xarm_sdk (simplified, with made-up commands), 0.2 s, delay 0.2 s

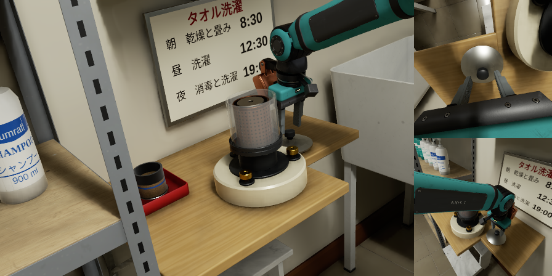R 764 -114 65, 16 -1 -99, 7 100 0, 50. Camera 59 667 518, 74 -54 -40, -64 -75 -16
arm.set_servo_cartesian([763.8, -114.3, 64.9, 180.0, 9.0, 176.0])
arm.set_gripper_position(385)

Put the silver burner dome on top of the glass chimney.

arm.set_servo_cartesian([764.1, -114.0, 45.8, 180.0, 9.0, 176.0])
